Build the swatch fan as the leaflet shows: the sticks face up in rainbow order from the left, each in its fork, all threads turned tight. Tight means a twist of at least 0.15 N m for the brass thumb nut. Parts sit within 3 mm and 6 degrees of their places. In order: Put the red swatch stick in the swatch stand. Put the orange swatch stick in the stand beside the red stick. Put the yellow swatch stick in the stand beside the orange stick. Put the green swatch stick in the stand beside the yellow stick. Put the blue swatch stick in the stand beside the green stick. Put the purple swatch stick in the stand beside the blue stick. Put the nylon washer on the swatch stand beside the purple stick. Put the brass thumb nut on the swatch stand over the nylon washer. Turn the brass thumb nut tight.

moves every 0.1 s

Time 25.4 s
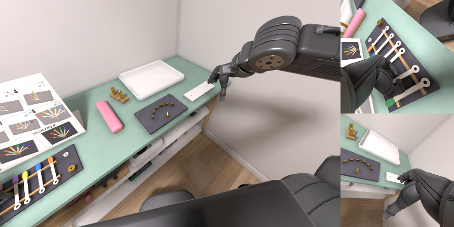C550 R539565332500600500481500598080t513490603i518589604m503590605r489590602l476588586e614528279 L350623249467592481440464429004t515473589i515449590m505463561r492466555l482467549e382548182

L500495498509508482500t500501501i500500501m500500501r500500501l500500501
L500497498509508481500t500498499i500503499m500500499r500500499l500500499
L500497498509508481500t499503501i499497501m500500501r500500501l500500501
L500498498509508481500
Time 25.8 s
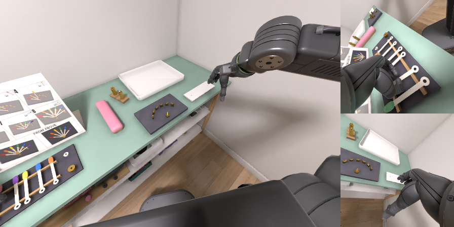C550 R539565332500600500481500598080t513490603i518589604m503590605r489590602l476588586e614528279 L351622249484598492429482432002t515472589i515450590m506463561r492466555l482467549e381552183

L500497499507507485500e491503514
L500498499505504491500t500501501i500499501
hold
hold
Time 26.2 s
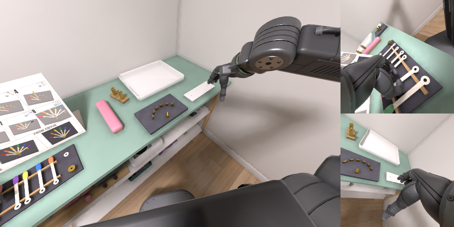C550 R539565332500600500481500598080t513490603i518589604m503590605r489590602l476588586e614528279 L351622249500600500423500437006t514474590i515447592m506463562r492466556l482467550e379553186

hold
hold
hold
L501503500499500500500
L501507500
